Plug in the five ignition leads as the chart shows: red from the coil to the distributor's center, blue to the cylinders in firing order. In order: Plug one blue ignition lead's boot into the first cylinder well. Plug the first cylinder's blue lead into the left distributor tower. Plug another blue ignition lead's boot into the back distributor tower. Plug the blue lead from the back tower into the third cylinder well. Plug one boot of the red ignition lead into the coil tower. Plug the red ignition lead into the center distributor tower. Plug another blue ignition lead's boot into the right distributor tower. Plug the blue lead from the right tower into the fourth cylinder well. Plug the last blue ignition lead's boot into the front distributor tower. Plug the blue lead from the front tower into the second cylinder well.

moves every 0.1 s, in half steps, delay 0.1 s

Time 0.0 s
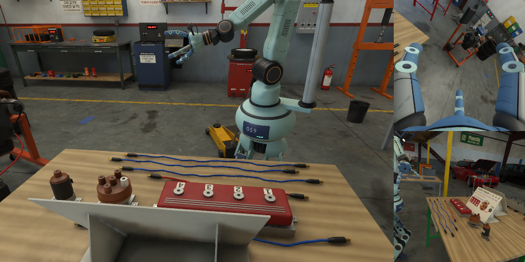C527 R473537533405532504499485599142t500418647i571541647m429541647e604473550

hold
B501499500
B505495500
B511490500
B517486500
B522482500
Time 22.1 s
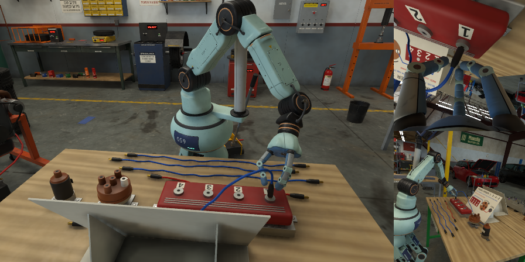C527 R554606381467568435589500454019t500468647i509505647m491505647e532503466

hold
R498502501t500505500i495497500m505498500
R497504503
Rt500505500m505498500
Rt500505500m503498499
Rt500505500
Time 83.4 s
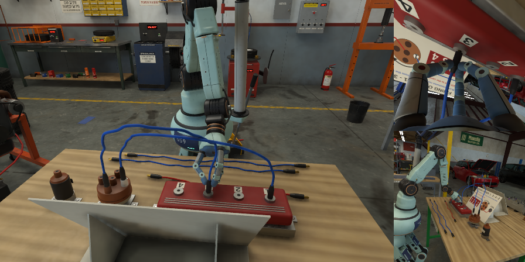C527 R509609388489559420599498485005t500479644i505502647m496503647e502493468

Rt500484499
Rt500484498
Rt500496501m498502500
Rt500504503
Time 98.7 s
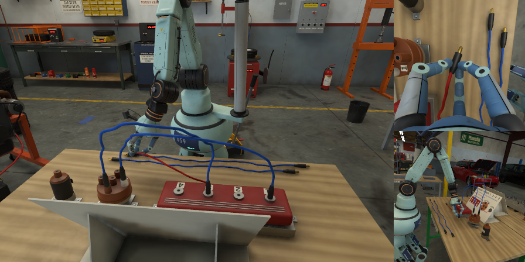C527 R441612437456589491558536573007t500476646i506501647m496502647e481482486

R406456518438552472500t500519491i473487478m525486479
R407456522444550470500t500520491i472486477m526485478
R408456524447546468500
R412456513451540466500t500519491
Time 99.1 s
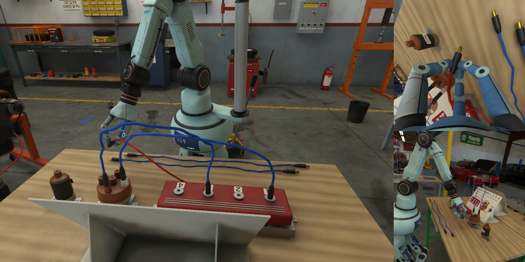C527 R421603441466587465586544525007t500477646i506501647m496503647e477478500

R419458499457532464500t500517492i474487480m523486481
R425462477461520464500t500519491i472486477m526485478
R436466456464510467500t500517492i474487480m524486481
R446470429470500471500t500515493i476489482m521487483
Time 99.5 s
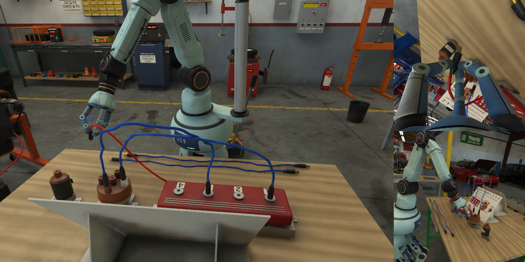C527 R403593440477579443597523492007t500477646i506501647m496503647e469480502

R454474413475490476500t500514494i477489484m520488485
R464484405479486481500
R471494406484486483500t500516493i475488481m522486482
R479506415488488488500t500518491i473487478m525485479
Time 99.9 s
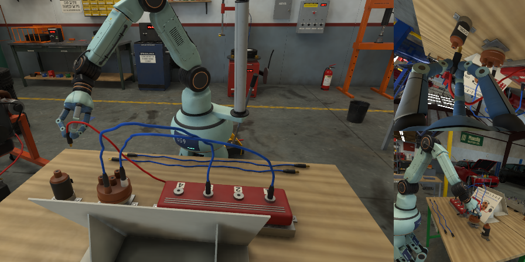C527 R393587423494569428600503495007t500477646i506501647m496503647e455487496

R487514427491492493500t500519491i472486477m526484478
R494520446494496496500
R500524463
R501520478t500516492i474488480m523486481
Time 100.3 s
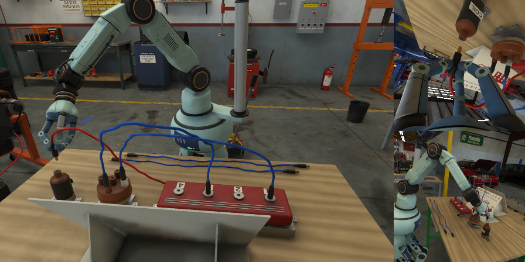C527 R390590407504565424600496502007t500477645i506501647m496503647e447496488

R501512487498500501500t500512495i479490485m519488486
R499508494
Rt500513495
hold
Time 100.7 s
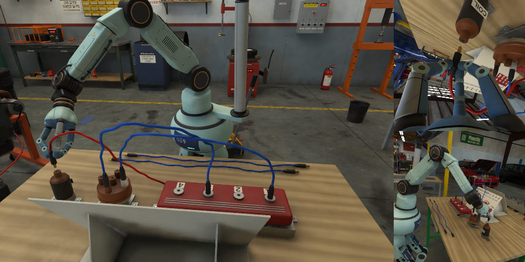C527 R390593403504564424600496502007t500477646i506501647m496503647e445499486

hold
hold
R500502500498500496500
R498508501499500492500
R496514502499500492500
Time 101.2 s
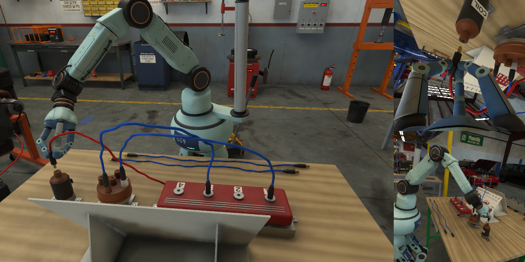C527 R390593403505564423600495502007t500477646i506501647m496503647e444499486

R496518502499500492500
R498516501
R500514500499500498500
R501510502
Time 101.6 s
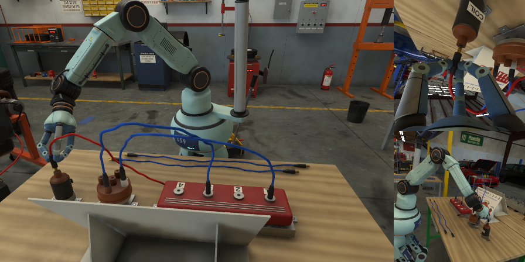C527 R390596403508563423599490502007t500477646i506501647m496503647e442502485

R501506502
R500504500t500515493i476489482m521487483
Rt500517492i474488480m524486480
Rt500519491i472486477m526485478
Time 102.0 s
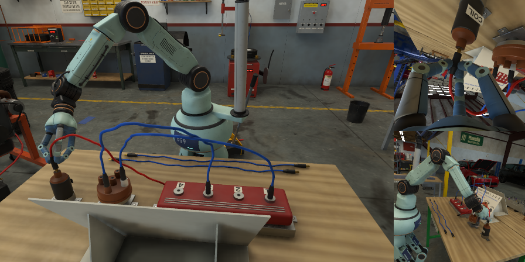C527 R390597404508563422599490502007t500477646i506501647m496503647e441502485

hold
hold
R500508500t500526486i465482466m533480467
R499512498t500528484i463481463m534480464
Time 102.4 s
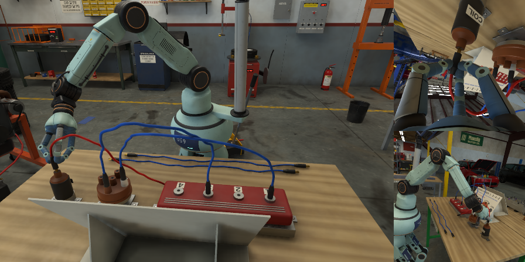C527 R390598404508563422599490502007t500477645i506501647m496503647e441502485

R501518497m535479464
R501526497m535479463
R499522498
R500522500t500526486
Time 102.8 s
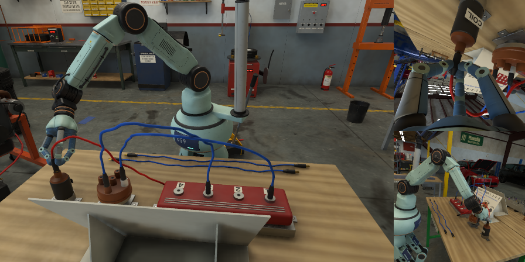C527 R390600404508562422599490502005t500479644i505502647m496504647e440504484

R501522497
hold
hold
hold
hold
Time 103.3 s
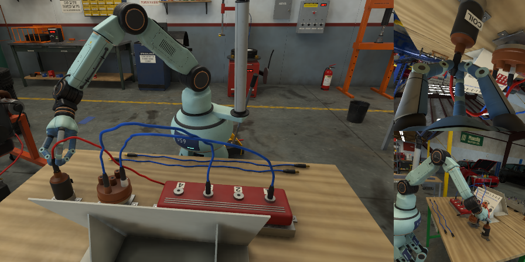C527 R390600404508562422600491502005t500480644i504502647m495504647e440504484

R501520497
R500522496
R500522496
R500522496
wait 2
